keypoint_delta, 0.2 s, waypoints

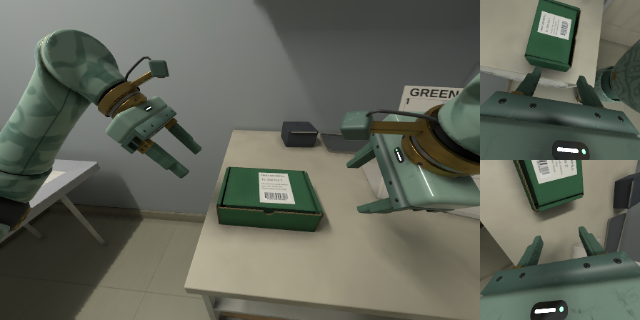R 210 189 205, 4 87 50, 7 -50 86, 70. L -103 175 266, 64 76 -4, -9 2 -100, 70. Base. Head 6 34. Camera 1166, 0 56 83, 100 0 0

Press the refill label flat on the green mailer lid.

R500500500501501500501501500 L490496501499501498500502498 B500500500
